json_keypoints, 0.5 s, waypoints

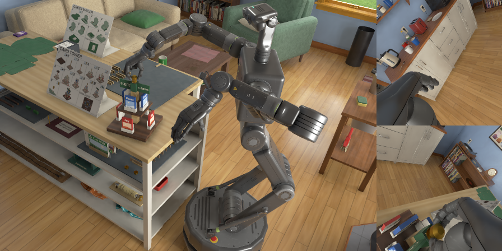R 578 -113 307, 0 0 -100, 99 13 0, 23, tips 15 28 124, 24 66 125, 6 66 125, -9 41 57, -21 40 52. L 277 429 415, 0 0 -100, -86 -51 0, 96, tips 15 12 123, 21 -106 124, 4 -106 125, -13 -107 122, -28 -104 102. Base. Camera 266 1402 1183, 1 -80 -60, -100 -7 7
{"right": {"points": [578.0, -112.3, 427.4, 556.6, -115.4, 307.4, 599.3, -109.8, 307.4], "thumb": [15.1, 28.2, 124.2], "index": [23.8, 66.0, 125.5], "middle": [5.7, 66.3, 125.3], "ring": [-9.4, 40.9, 57.2], "little": [-21.2, 39.9, 52.1]}, "left": {"points": [276.4, 429.1, 535.3, 226.6, 399.6, 415.3, 326.7, 458.3, 415.4], "thumb": [15.0, 12.0, 123.1], "index": [21.1, -105.7, 124.2], "middle": [4.0, -106.2, 125.3], "ring": [-12.5, -106.9, 121.5], "little": [-28.1, -104.4, 102.2]}, "base": [0.0, 0.0, 0.000]}

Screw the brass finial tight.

{"right": {"points": [578.3, -112.7, 427.3, 570.3, -100.9, 307.3, 586.2, -124.7, 307.3], "thumb": [16.5, 37.0, 122.2], "index": [22.8, 60.0, 124.4], "middle": [5.7, 62.2, 124.2], "ring": [-10.4, 41.8, 56.4], "little": [-21.5, 41.6, 50.5]}, "left": {"points": [276.6, 429.7, 535.1, 226.7, 400.3, 415.0, 326.8, 458.9, 415.1]}, "base": [-0.1, -0.2, 0.000]}
